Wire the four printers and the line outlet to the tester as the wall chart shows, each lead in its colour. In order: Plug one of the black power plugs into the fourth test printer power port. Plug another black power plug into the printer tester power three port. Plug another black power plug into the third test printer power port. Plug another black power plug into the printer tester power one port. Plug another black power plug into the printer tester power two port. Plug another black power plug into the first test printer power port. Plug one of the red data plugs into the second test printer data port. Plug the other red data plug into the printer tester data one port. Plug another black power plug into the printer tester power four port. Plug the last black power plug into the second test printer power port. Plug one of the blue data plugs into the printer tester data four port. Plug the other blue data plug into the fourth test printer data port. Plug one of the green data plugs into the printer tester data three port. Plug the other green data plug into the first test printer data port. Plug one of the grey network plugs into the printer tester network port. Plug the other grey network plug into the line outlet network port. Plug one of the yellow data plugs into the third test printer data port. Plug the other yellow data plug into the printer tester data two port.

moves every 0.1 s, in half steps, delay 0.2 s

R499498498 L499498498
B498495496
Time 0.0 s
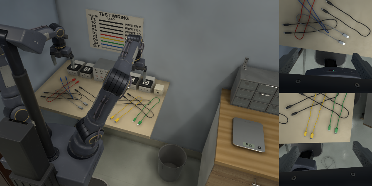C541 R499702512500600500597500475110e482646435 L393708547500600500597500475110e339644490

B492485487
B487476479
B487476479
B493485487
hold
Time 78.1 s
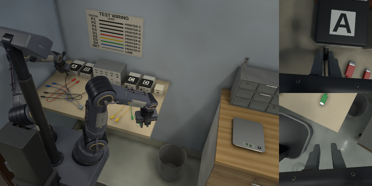C541 R515747464495598520598500520021e470641414 L374772612513591540595500469009e340678527

L500496500
L501496504
L504498509
L505498514
L505498518
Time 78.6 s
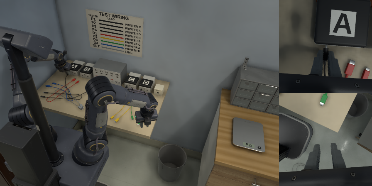C541 R515747464495598520598500520021e470641414 L374771612511593535595500469009e341679528

L507496521
hold
L502496507
L501496502
L500496500
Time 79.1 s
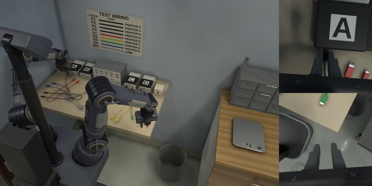C541 R515747464495598520598500520021e470641414 L374771614511594533595500469009e342681529

L499496498
hold
hold
L501496498500500500513
hold
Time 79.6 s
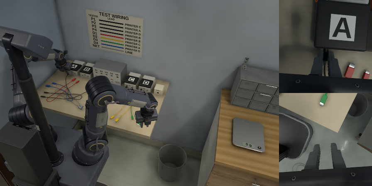C541 R515747464495598520598500520021e470641414 L374771614511593535595500469009e342680529

hold
hold
L499496496
L499482489
L501466480
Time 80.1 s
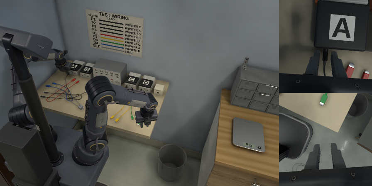C541 R515747464495598520598500520021e470641414 L374771614511593535595500469022e342680529

L519458462
L540458445496500501478
L565470429491500504500
L579486422486500505500
L590494419484500504500
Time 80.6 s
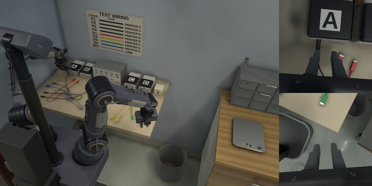C541 R515747464495598520598500520021e470641414 L378763606511593534595500469022e342671523

L590498421484500506500
L585504424484500506500
L582510427484500504500e543502503
L569520438487500503500
L555528451491500502500
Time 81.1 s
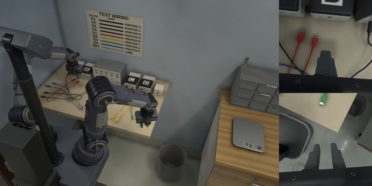C541 R515747464495598520598500520021e470641414 L401762585506597521595500469000e355665519

L539534463495500503500
L525536476498500501500
L512540487
L508544494
L527532491
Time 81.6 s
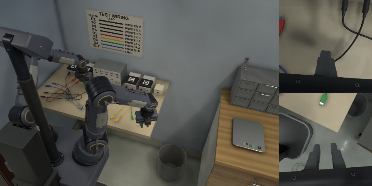C541 R515747464495598520598500520021e469641414 L415770573504599514595501469000e365668522

L552514485
L565502481
L567498481
L565498481
L561498483
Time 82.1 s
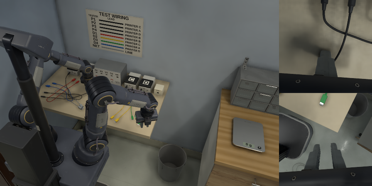C541 R515747464495598520598500520021e469641414 L425777570504599514595500469000e373672524

L550498485
L534496489
L512482495
L489462501
L464444509503504497500
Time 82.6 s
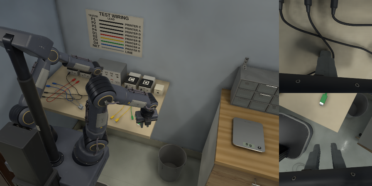C541 R515747464495598520598500520021e469641414 L440777566504599514595501469000e384674523

L443440520507508496522e437462489
L422450537514512495500e424466490
L407466553516514494500
L402482564519516493500
L404492571519518491500
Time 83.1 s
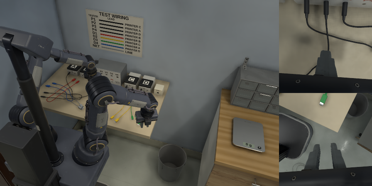C541 R515747464495598520598500520021e470641414 L430764571507598519593500464000e371666519

L409500567517518490500
L414504557517514492500
L424510544512510495500
L438514531509508496500
L454514518
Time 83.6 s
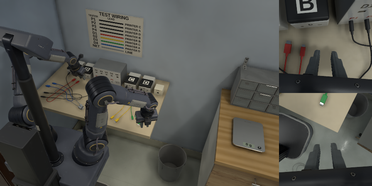C541 R515747464495598520598500520021e470641414 L405762588519593533587500450022e351665519

L466512511502502499500
L482506505
L494502500
hold
hold
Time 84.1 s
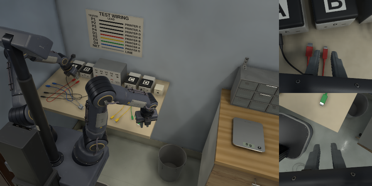C541 R515747464495598520598500520021e470641414 L393766594522591536585500447022e342668520

L501516498
L501532498500502500500
L501540498501504498500
L501538498
L499530498
L499520498
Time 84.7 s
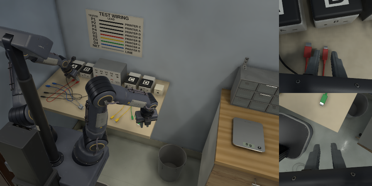C541 R515747464495598520598500520021e470641414 L394772594523591536584500446022e343671523

hold
L501502498
L501502498499500502478
hold
L501502498500500500500
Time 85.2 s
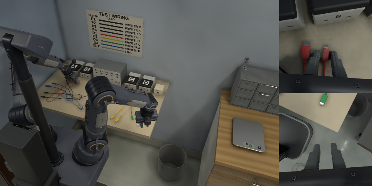C541 R515747464495598520598500520021e470641414 L393776594524590536584500445022e344673524

hold
hold
hold
hold
hold
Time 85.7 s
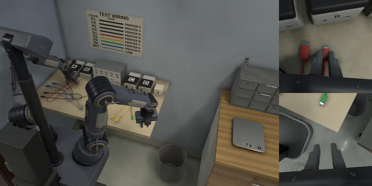C541 R515747464495598520598500520021e470641414 L394776594523590536584500445011e344673524

L498484499
L500464500500498500500
L517440498500488500500
L534432499500478500500e533464478
L556454499500470500500e559474487
L571484499500468500500e582490497
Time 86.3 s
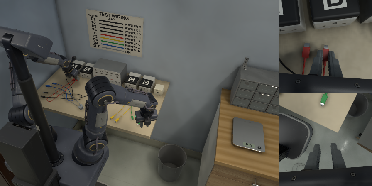C541 R515747464495598520598500520021e470641414 L395770594522591536586500448011e345669522

L557516503502478501500e572508509
L534532511502488501500
L513534514
L507526512
L500512506
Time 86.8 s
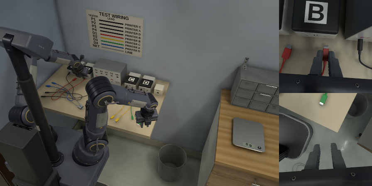C541 R515747464495598520598500520021e469641414 L409768595513591540595500468011e361668522

L499502502
hold
hold
hold
L496500505
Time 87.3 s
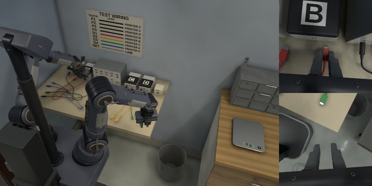C541 R515747464495598520598500520021e469641414 L410771597513590541595500469011e363671524

L496500514
L500500515
L503498511
L504496509
L503498511
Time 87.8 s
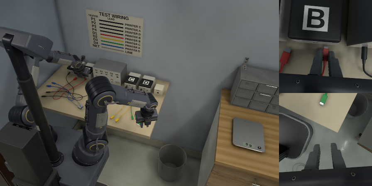C541 R515747464495598520598500520021e469641414 L410772600513591540595500469011e363672525

L505498514502498499500
L504498516
L504498518
L504498518
L500498506
